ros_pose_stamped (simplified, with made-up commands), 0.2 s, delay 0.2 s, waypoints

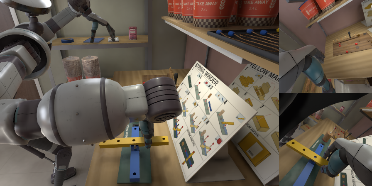R 467 -734 990, 0 0 -100, 37 93 0, 24, tips 22 33 153, 31 77 155, 6 77 154. L 509 15 1203, 0 0 -100, -100 0 0, 119, tips 21 14 152, 30 -130 154, 6 -130 154. Camera 270 -1134 1406, 35 81 -47, 91 -41 -2
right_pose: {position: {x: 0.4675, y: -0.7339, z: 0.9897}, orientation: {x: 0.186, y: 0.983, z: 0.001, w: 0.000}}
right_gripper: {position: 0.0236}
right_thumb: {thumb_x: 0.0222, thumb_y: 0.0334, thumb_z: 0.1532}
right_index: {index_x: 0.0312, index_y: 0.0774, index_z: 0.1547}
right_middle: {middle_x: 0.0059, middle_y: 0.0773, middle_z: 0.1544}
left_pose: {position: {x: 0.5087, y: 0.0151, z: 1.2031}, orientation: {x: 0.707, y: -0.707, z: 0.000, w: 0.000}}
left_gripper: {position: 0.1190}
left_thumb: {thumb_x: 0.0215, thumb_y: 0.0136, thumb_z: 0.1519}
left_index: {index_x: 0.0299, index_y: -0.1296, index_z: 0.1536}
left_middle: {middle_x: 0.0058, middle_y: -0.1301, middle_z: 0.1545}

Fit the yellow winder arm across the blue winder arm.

right_pose: {position: {x: 0.4694, y: -0.7342, z: 0.9854}, orientation: {x: 0.186, y: 0.983, z: 0.000, w: -0.001}}
right_gripper: {position: 0.0094}
right_thumb: {thumb_x: 0.0274, thumb_y: 0.0677, thumb_z: 0.1418}
right_index: {index_x: 0.0295, index_y: 0.0529, index_z: 0.1447}
right_middle: {middle_x: 0.0066, middle_y: 0.0673, middle_z: 0.1500}
left_pose: {position: {x: 0.5084, y: 0.0152, z: 1.2029}, orientation: {x: 0.707, y: -0.707, z: 0.000, w: 0.000}}
